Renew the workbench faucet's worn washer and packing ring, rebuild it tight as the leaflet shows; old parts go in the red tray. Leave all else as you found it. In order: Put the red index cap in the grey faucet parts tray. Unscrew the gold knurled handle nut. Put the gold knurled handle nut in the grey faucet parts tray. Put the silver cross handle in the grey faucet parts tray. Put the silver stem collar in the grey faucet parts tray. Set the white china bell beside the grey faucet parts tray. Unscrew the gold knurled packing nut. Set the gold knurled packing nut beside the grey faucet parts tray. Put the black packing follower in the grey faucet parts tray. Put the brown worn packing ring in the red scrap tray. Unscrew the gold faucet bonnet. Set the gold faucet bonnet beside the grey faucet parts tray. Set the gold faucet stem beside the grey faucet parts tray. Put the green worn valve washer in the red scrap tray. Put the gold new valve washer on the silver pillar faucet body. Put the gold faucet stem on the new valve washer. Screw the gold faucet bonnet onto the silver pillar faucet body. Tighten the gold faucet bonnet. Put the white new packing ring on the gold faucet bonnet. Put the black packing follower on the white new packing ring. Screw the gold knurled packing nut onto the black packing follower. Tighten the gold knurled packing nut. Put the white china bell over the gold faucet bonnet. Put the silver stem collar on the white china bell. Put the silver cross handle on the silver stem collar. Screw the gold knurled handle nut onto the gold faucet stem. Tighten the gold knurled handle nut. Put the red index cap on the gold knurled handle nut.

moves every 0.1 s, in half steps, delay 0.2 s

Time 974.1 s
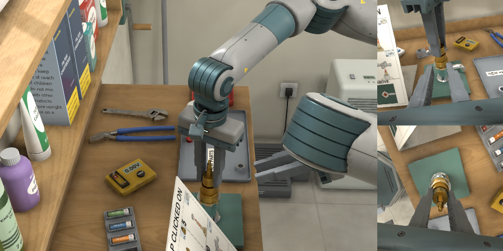C540 R507707446500600500413500549029e569629504 L532700444409542504504500600026e547625389

R502498500500500500509
hold
hold
R504498500500492500500
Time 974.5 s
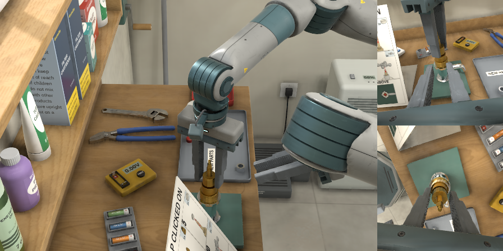C540 R506707446500600500413500549038e569629504 L532700444409542504504500600026e547625389

R504498500500456500500
R502498500500412500500
R502498500500380500500
R502498500500364500500
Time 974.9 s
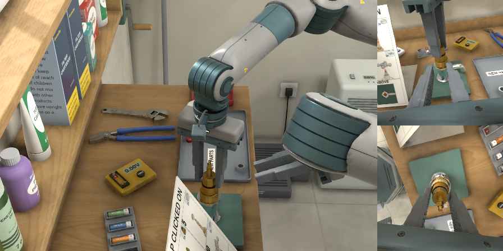C540 R507707446500600500408500539038e569630504 L532700444409542504504500600026e547625389

R502498500500358500500
R502498500500356500500
R502498500500354500500
R502500500500354500500
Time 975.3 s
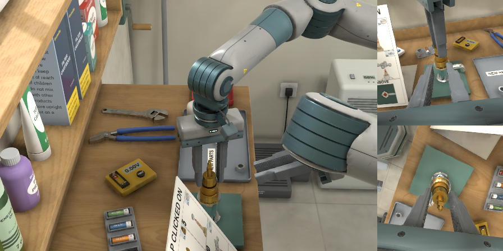C540 R506707446500600500406500467038e568633505 L532700444409542504504500600026e547625389

R502498500500354500500
R504498500500354500500
R502498500500354500500
R502498500500362500500
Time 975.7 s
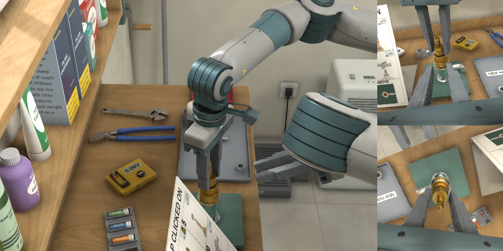C540 R506707446500600500458500409038e567637506 L532700444409542504504500600026e547625389

R502498500500400500500
R502498500500442500500
hold
R504498500500492500462
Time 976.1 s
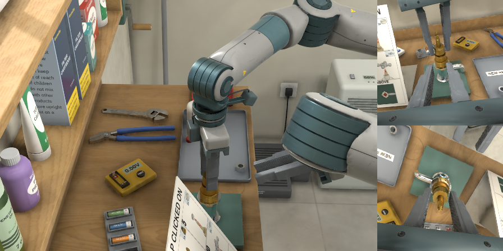C540 R506707446500600500525500403038e567639506 L532700444409542504504500600026e547625389

hold
hold
hold
R502498500500506500500
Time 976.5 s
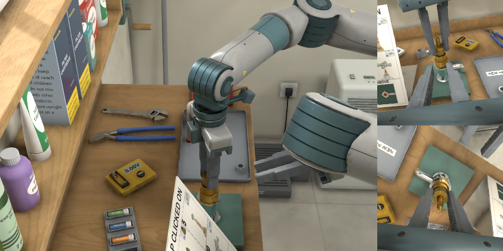C540 R506707446500600500531500405029e566640506 L532700444409542504504500600026e547625389

R502498500500542500500
R502498500500582500500e502490494
R502498500500614502500
R502498500500628502500
R502498500500634502500
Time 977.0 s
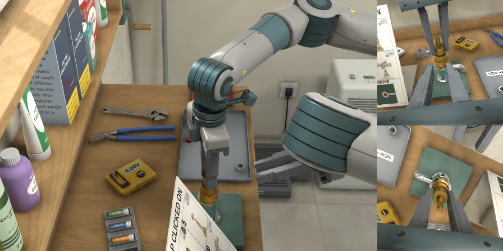C540 R506707446500600500514500401029e567639506 L532700444409542504504500600026e547625389

R502498500500636502500
R502498500500636502500
R502498500500636500500
R502498500500636500500
